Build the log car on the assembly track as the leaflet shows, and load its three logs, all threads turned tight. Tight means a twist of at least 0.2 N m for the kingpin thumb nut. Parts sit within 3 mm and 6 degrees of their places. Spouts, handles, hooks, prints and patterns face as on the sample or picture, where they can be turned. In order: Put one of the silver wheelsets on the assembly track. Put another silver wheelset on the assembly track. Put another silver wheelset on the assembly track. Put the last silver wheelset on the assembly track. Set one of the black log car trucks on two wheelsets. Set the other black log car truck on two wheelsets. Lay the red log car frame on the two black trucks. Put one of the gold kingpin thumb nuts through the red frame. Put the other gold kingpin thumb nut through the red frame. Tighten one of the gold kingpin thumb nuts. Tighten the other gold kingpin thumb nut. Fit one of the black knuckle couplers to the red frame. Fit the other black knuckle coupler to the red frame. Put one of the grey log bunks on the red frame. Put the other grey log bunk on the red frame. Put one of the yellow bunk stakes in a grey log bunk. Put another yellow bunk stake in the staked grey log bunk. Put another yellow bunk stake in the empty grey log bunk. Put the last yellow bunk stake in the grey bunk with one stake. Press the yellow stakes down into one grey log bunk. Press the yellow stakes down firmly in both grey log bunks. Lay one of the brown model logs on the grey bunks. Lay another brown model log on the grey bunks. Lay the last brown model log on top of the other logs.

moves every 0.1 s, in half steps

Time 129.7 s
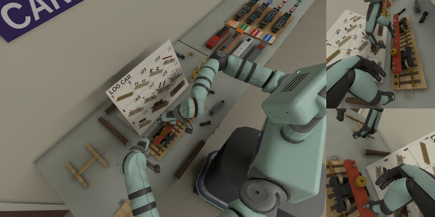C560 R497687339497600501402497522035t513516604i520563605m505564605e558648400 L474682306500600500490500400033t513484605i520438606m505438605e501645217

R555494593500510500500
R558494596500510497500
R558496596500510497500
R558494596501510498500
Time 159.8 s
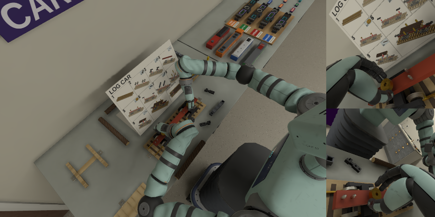C560 R524693367501600493519493402026t513520604i520558605m505558605e589660386 L491693329494600504592507461024t513480604i520443605m506443605e483669251

R504498497503470499500t500498500i500497500m500496500 L504498497497474501500i500504500m500504500
Rm500496500 Lt500499500i500501500m500501500
R504498497503500499500i500497500 Lt500495499i500502499m500502499
Rt500502500i500501500m500500499 Lt501491497i499504498m499503498
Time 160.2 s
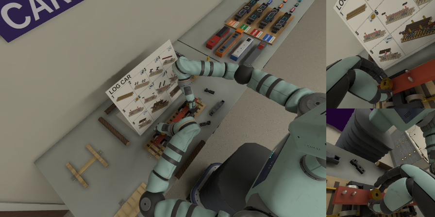C560 R524693367502600494525493403024t513518604i520555605m505554605e586658385 L491693329493600503594507466019t513477604i520445605m506446605e484668254

R500496500500504500500t500509499i499499500m500498499 L500496500500502500500
R500498500500536500500t500503501i500498501m500500501 L500498500501528503500t501490498i499506499m500505499
R503500499499576502500t500500501i500501501m500501501 L501498498501562503500
R505500496499596502500t500503499i500499499m500498499 L501498498501582503500t501489497i499507499
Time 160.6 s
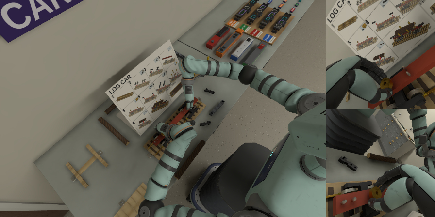C560 R524693367499600494488493401022t513520605i520556606m505555605e593662387 L491693329494600505579508439017t514476604i520445605m505447605e483671249

R505500496497600501500t501511497i499496498m500495498e585552515 L500500500502592501500t500487496i499507498m500504498
R502500496497602501500t501518495i499491498m499491497 L500500500502594501500
R500498496497602501500t502516496 L501500498501592498500t500489497
R502498496497600501500e562524503 L501500498501592498500
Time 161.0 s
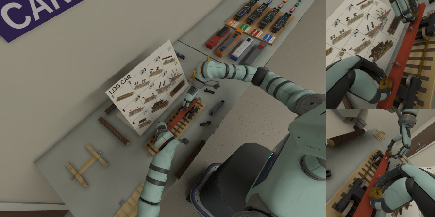C560 R524693366495600496422493438017t511523604i520553605m505552604e611670390 L491693329498600507521508403016t513475604i520445605m506447604e480668234

R502498496499600502500t504515496m500494498 L502498501503592499500
R499498497499600502500t504513496i499495498m500495498 L503498499503594499500e498496508
R499498497499600502500t504511498i499496499m500496499e501514494 L503500499501598498500
R499498497499598502500t504509498m500497499 L502500501500600500500
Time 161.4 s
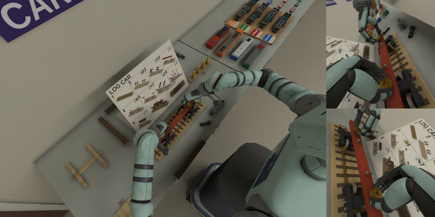C560 R524693366492600500401492509017t511523604i520553605m505552605e617673390 L491693329504600507451508413017t513476604i520446605m506447604e479666234

R499498497502596501500t504508498i500497499 L500500500500600500500
R499498497502594501500t504508498m501497499e434518474 L500500500499600502500
R497498496500594500500t502506499i500497499m500498499 L500500500499602502500t501490497i500506499m500503499
R497500496499586497500t500502500i499499500m500499500 L500500500499602502500t500496499i500502500m500501500
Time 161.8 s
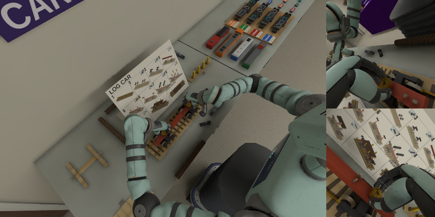C560 R524693367493600504431492572018t512522604i520554605m505553605e605677385 L491693329507600503404508472017t513475604i520445605m506447604e480661251

R500500496500572496500t499500500i499500500m499500500e432504466 L501502498499598502500t500501500i499500500m500499500
R500496496501544498500t500499500i500501500m500501500e457486487 L501498498498566504500i499499500
R497490496503514499500t501498500i500502500m500501500 L499492497t500502500i500499500m500498500
R500488496503474499500t501498500i500503500m500502500e516490513 L500490496500468500500t500503500i500498500m500498500
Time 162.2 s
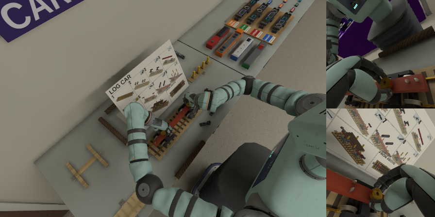C560 R523693367496600505449493586022t511520604i520555605m505555605e596676382 L491693329507600500400507506021t513478604i520443606m506445604e482655264

R502488496504436500500t501496500i500506500m500505500e553500523 L502492496501418498500t500505500i500496499m500495500
R504490497504408502500t501495500i500506500m500508500e576502531 L503494495501396498500i500496499m500494500
R505494498502394501500t501498500 L505494496501390498500i500497500m500495501
R504496500500388500500m501503500 L504494500502388496500t500502501e496532405
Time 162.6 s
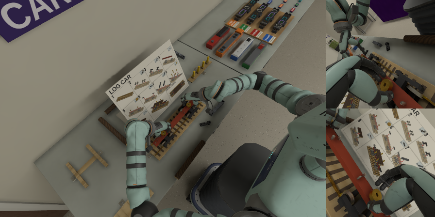C560 R524692366493600503406492532033t512516604i520561605m505562606e610675388 L491692329505600505425507435030t513482604i520439605m506439605e479662245

R504496502499386502500 L502494501502388496500
R504498502499388502500 L501496498504390497500m500499500
R502498501499388502500e492488503 L501496498503390499500e502502458
R503498499498388499500 L501498498503392499500
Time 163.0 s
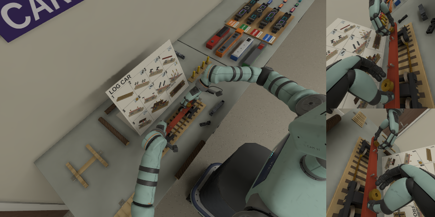C560 R524692366493600496414492450032t512517604i520562605m506562605e616671391 L491692329500600508498508400032t513483605i520439605m506438605e478664231

R502498501500388500500 L500496500503392499500
R499498502502388501500 L503498499500390500500
R499498502503388499500t501502500i500499500m500498500 L503498499500390500500t500497500i500501500m500501500
R500498500503386499500t501505500i500495500m500494500 L503498499500392500500t500493499i500505500m500505500
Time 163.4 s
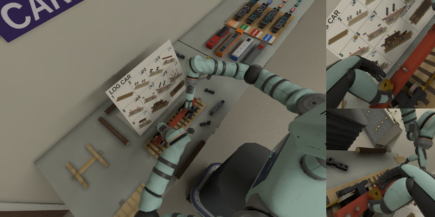C560 R524693367498600493481492402031t512518604i520561605m506561605e600664389 L491692329495600507573508432030t513482605i520439605m506439605e480666240

R501498498503390499500 L504500497498396499500
R504498497504426497500t500505500i500495500m500494500 L504498497496432500500t500497500i500505500m500505500
R504498497504472497500t500504500i500496500 L503496499496476500500t501500500i501500500m499500500
R505498496503494499500t500502499i500499499m500499499 Lt501495499i500502499m500501499
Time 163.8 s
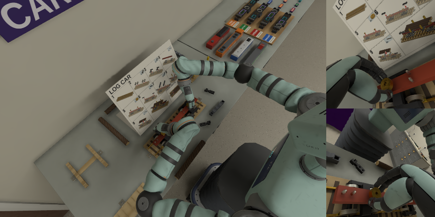C560 R524693367502600493525493403020t513522605i520555605m506555606e586657385 L491693329494600503594507466023t512479605i520443605m505443605e482665254

Rt500507498i500498499m500497498 Lt501488497i499504499m500504499
Rt501510497i500497499m499496498 Lt501486496i499506498m500506498
R500496500500504500500 L503496499501502503500t501488497m500504499
R500498500499536502500t500510497i499496499m500494498 L501498498501528503500t501488497i499508498m500504499
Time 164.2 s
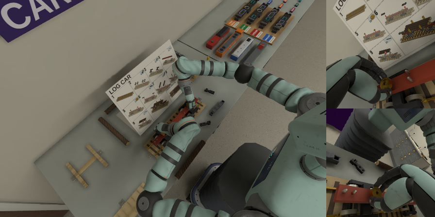C560 R524693367501600494520493402018t513524604i520554605m505555605e587657385 L491693329493600503592508462018t512476604i520444605m505445604e482665254

R501500498499576502500i499495499e562548519 L501500498501562503500t501491498i499506499m500503499
R503500495499596502500t500510498m500493498 L500500500501582503500t501490498m500503499
R503500495497602501500t501513497i499495499 L498500499502590501500t502488497i499507499m500504499
R500500496497602501500t502515496 L498500499503594499500t502486496i499507498
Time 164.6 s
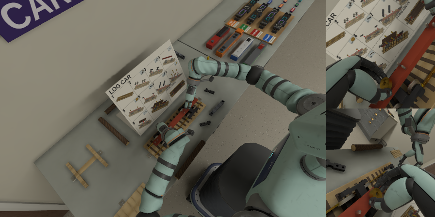C560 R524693366496600494451493413017t512523604i519552604m505553605e603666390 L491693329495600507553508416018t513476604i519444605m505446604e480667240

R500500496497602501500e575530508 L500500500501592498500i499508497m500505498
R500500496497602501500 L500500500503592499500i500508498
R499500497496602503500t502514496i500497499e546516502 L502500501503592499500
R499500497498600504500 L504498500501594498500e498496508
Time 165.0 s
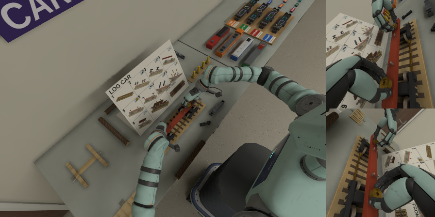C560 R524693366493600498404492472017t512523604i519552604m505554605e617670391 L491693329501600508487508401017t513475604i520445605m505446604e478663231

R499500497499600502500 L504498500501598498500
R499498497499598502500e475516487 L504500502500600500500
R499498497499598502500 L502500501500602500500
R499500497500596500500 L502500501500602500500
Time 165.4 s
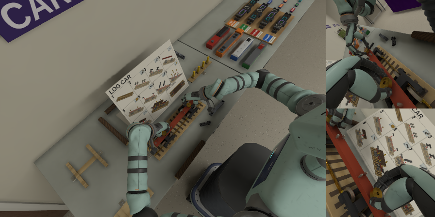C560 R524693366493600503410492544017t512524604i520553604m505554605e613673389 L491693329506600505422508437017t513475604i521445605m505446604e478662241

R497500496500594500500 L502500501499602502500
R499500497501586498500 L501500498499602502500
R502502496499572497500 L501502498497600501500t500488497i498507498m500503499
R502502496499546497500e458494485 L503502499497568501500
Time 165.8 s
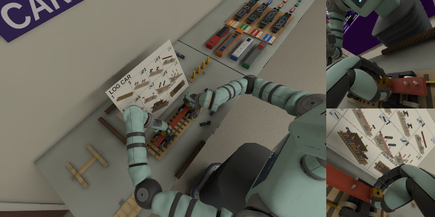C560 R524693366496600505449494586017t512525604i520553605m505555605e598675383 L491694329508600500400508505017t513474604i520444605m505446604e481656262

L501500498499526502500
Rt503512497i499495499 L502500496
hold
Rt502510498 Lt500491497i499507498
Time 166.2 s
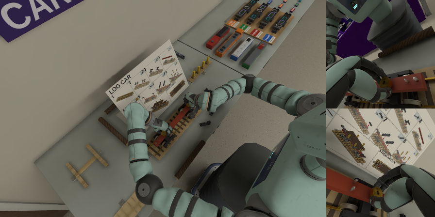C560 R524693366497600505452494588017t513525604i520553605m505555605e596674383 L491693329507600500401507510017t513475604i520444605m505446604e482654265

R502500496t501504499i500498499m500497499 Lt500496499i500503499m500501500
R502498496t499500500i500501500m500501500e499486506 L502496496t500501500i500499500m500499500
R499494497502500501500t500499500m500501500e497478510 L499494497
R499492497502498501500t500498500i500502500m500502500e500484509 L499494497500498500500t500501500i500498500m500498500
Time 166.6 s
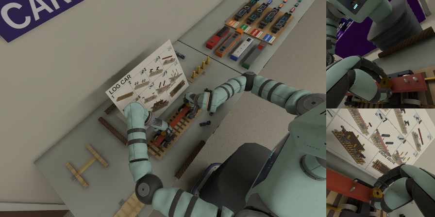C560 R524693366496600506452493587020t512523604i520555605m505556605e596671384 L491693329507600499401507510020t513476604i520442605m505444604e482654265

R501492498502468501500t500498500i500502500m500502500e526502511 L501494498502464501500t500502500i500498500m500498500
R501490498503430504500t500496500i500505500m500505500e560516518 L502492496503418499500t500505500i500496500m500495500
R504490497503406504500t500495500i500505500e582510525 L505492496502396496500t500506500i500496500m500494500
R505494498501394503500 L505494496502390496500m500496501
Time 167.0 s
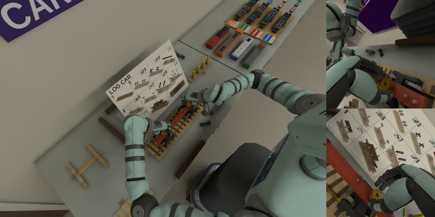C560 R524692366493600504413492549029t512519604i520560605m505561605e607672388 L491692329506600504413507452030t512481604i520438605m505439604e479659250

R504496500501388503500i500503500 L504494497502390496500i500499500
R504498502499388502500 L504496500502390496500e498514418
R502498501500390500500e519486510 L502496501504390497500
R502496501500390500500 L498498499503390499500
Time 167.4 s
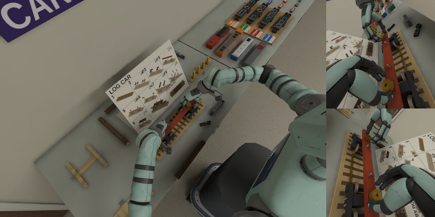C560 R524692366492600498406492468032t513517604i520562605m505562605e618668392 L491692329501600508478508403032t512483604i520438605m505438605e478661232

R500496500498390499500 L499498497503394499500e501504489
R500496500500388500500 L500496500503394499500
R502498501502388501500 L502496501502392501500
R501500503502388501500t500501501m500498500 L503496499502392501500t500499500i500502500m500502500
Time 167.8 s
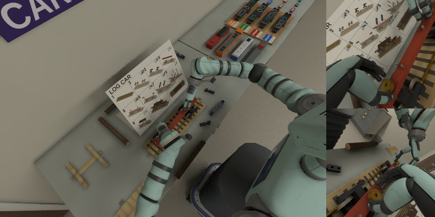C560 R524692366495600494452492413032t513517604i520562605m505562605e606665391 L491692329496600508547509412032t512483604i520438605m505438605e478663235

R502500501503388499500t500505501i500496501m500495500 L503498499500390500500t500495500i500505500m500505500
R501498498504392497500t500505500m500495500 L505500498496394498500i500505500m500505500
R501498498504426497500t500506500i500496500m500495500 L504498500496430498500i500505500m500505500
Rt500502500i500499500m500499500 L503498499496474500500t501500500i500501500m500501500
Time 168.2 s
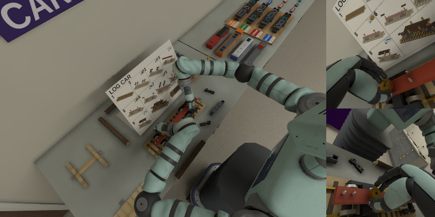C560 R524693367501600493524493403023t513522605i520558605m505556605e587656386 L491693329494600504593507465023t512479604i520444605m505444605e481663253

R505498496503494499500t500506499i500497499m500498499 Lt501496499i500502499m500501499
Rt501511497i499495499m500496498 Lt501490497i499504498m500503498
Rt501516495i499493498m500494497 L503496499500500500500t501484496i499508498m500508497
R500496500502504501500t501512496m500495498 L501496498502502501500
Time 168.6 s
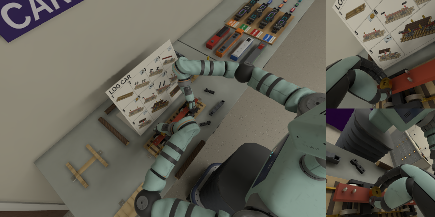C560 R524693367502600494525493403018t513525604i520556605m506555604e587656385 L491693329494600503594507466017t513475603i520445605m505446604e481662255

R500498500500536500500t501513496i499493498m500494498 L501496498501530503500m500505499
R504500497499576502500 L501500498501566503500t501492498i499506499m500502500
R505500496499596502500t501513496m499494498e583550523 L501500498501586503500
R503500495497600501500t502514495 L499500497502592501500t501490497m500503499
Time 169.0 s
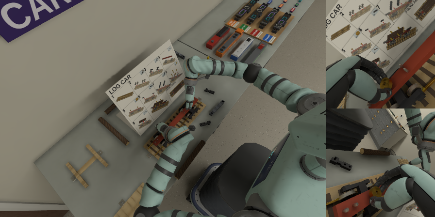C560 R524693366498600494469494405017t512525604i520555605m505554604e599662390 L491693329494600506565508425017t513475604i520445605m505446604e480665243

R500500496497600501500t502515496 L498502499503592499500t502488497i499508498m500505498
R500500496497602501500 L498502499501592498500
R500500496496602503500e564518507 L501500498501590498500
R497500496496600503500 L502500501503590499500
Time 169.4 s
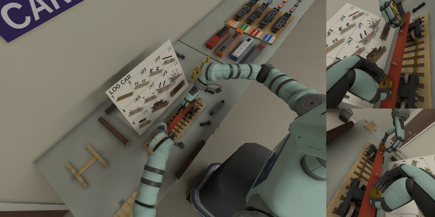C560 R524693366493600497412492453017t511524604i519554604m505553604e615667393 L491693329499600508502508400017t513476604i520445605m505447604e478662231

R497500496497598501500e523510499 L502500501501592498500
R497500496499598502500 L503500499501594498500
R497500496501598503500t505515496i500496499m500496499 L503502499500598500500i500506498m500503499e503510554
R497498496502596501500 L501502498500600500500
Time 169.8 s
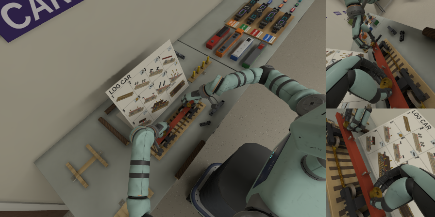C560 R524693366492600502403492525017t511524604i520554605m505553604e616669392 L491693329504600507436508424017t513476604i520445605m505447604e478661236

R496498498500594500500 L500502500498602499500t501489497
R495500497500592500500t504512497i499496499m500497499e424520469 L500502500497602501500t501491497i499505498m500503499
R497502496500586500500t501505499i499498500m500498500 L500502500499602502500t500497499i499503499m500501499
R498502495501578498500t500499500i499500500m500500499 L501502498499598502500t500501500i499500500m500500499
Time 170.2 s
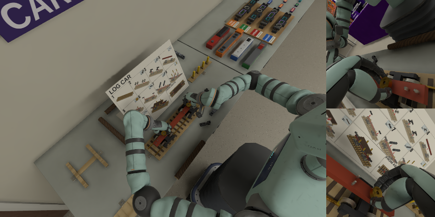C560 R524693367495600505440493579018t510525604i520555605m505554605e602672387 L491694329508600502401508490017t513475604i520444605m506446604e480657256

R497496496501550498500t500498500i500501500m500501500 L501498498498566504500t500502500i500499500m500499500
R497492496t501497500i500501500m500501500 L501494498t500502500i500499500m500498500
R500490496502474501500t501498500i501502500m500502500e519504508 L502490496498470499500t500503500i500499500
R502490496504430502500t501496500i500505500m500504500e559506522 L501490494501420498500t500505500i500497500m500495500
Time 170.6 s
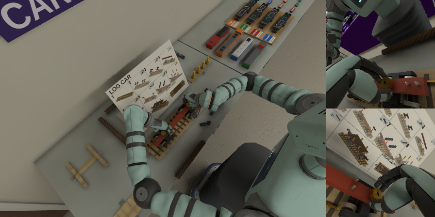C560 R523693366495600505438493578023t511521604i520557605m505557605e598672385 L491693329507600501401507491022t513478604i520442605m506444604e481655261

R504490497504404502500t501495500m500506500e582494534 L503492495501394498500i500496500m500495501
R505492498504394502500t502496500m501505500 L505494496502388496500t500504500m500495501
R504496500501390503500i500502500 L505496498502390496500t500502501m500497501
R504498502497388501500 L504496500502390496500t500502501
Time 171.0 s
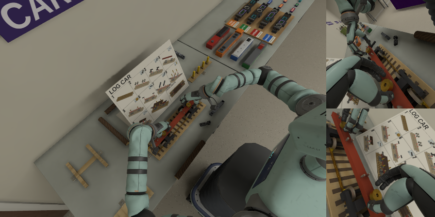C560 R524692366492600501401492509032t512517604i520561605m505562605e615670392 L492693329504600506440508420031t513483604i520438605m506439605e477660239

R504498502498388499500e522484509 L500496500502390496500
R502496501500390500500 L498496499504390497500e500496462
R500496500499390502500 L501496498503392499500
R500498500500388500500 L501496498502394501500
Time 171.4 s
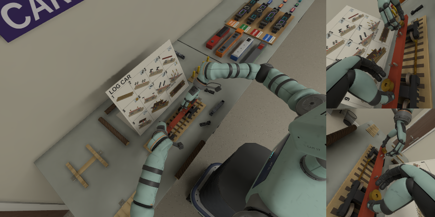C560 R524692366494600495427492433032t513517604i520561605m506562605e614667393 L491692329499600508518509402032t513483605i520438605m506439605e477659230

R501498503502388501500 L500496500502394501500
R501500503503388499500t500502500 L503498499502392501500t500497500i500501500m500501500
R500500500503388499500t500505500i500496500m500496500 L505498498498390499500t500494500i500504500m500505500
R501498498503392499500 L505500498496394498500
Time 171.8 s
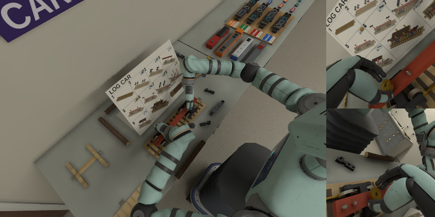C560 R524693367498600492492492401030t513518604i520561605m506562605e595660389 L491693329495600506578508439029t513481605i520439605m506440605e478661245

R504498497504426497500t500504500i500496500 L505498498497430501500t500495500i500504500m500505500
R504498497504470497500t500499500i500496500m500496500 L504498497497472501500t500501500i500504500m500504500
Ri500496500m500496500 Lt500499499i500500501m500499500
Lt501494499i500501500m500501500
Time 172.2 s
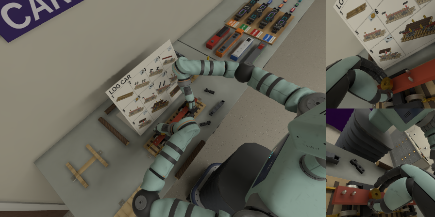C560 R524693366502600493525493403024t513519604i520555605m506556605e587656385 L491693329494600503594507466022t513479604i520443606m506444605e480659254

Rt500504499i500501500m500501500 L503496499t501490498i499503499m500502499
R500498500502504501500t501510498i500499499m500499499 L502496501499504502500t501492499
R500498500499534502500t501516496i499496498m500496498 L500498500501530503500m500503499
R504500497499574502500t501515496i499495498 L501500498501566503500t501492498i500504499m500504499
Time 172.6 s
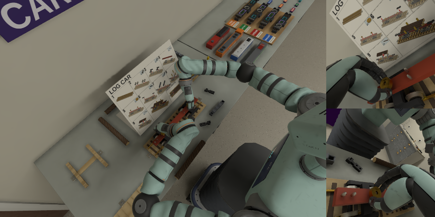C560 R524693367500600493506493400018t513524603i520554604m506555604e589657387 L491693329493600504587508451018t513476604i520444605m506446605e480661252

R505500496499596502500i499494499m499495499 L501500498501586503500t501490497i500505499
R503502495497602501500t501513497e586546518 L498500499502594501500t501488497i500505499m500504499
R500500496497602501500 L498500499503592499500t501487496i499506498m500505498
R500500496497600501500t502514496 L498500499501590498500t501486496
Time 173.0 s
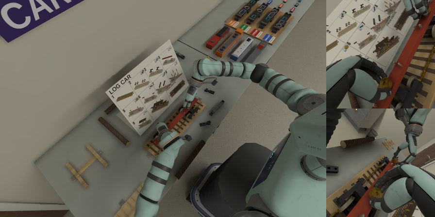C560 R524693366495600495435493424018t512523604i520553605m505554604e608665392 L491694329497600508536508407017t513475604i520444605m505446604e478661235

R500502496497600501500 L500500500500590500500
R500500496497600501500e546510504 L502498501503590499500
R499500497497598501500 L504498500503592499500e499500506
R497500496499598502500 L504498500501594498500
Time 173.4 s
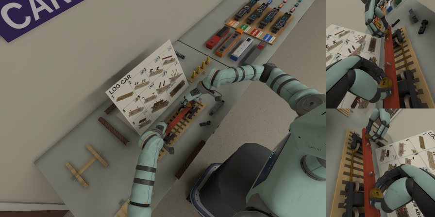C560 R524693366493600499401493488017t511523604i519553605m505554604e618667393 L491694329502600508468509405017t513475604i520445605m506447604e477658231

R497500496501598503500 L504500500500598500500
R499500497502596501500e455520483 L502500501500602500500
R497500496500594500500t505514496 L502500501499602502500
R496500498500592500500 L502500501499602502500
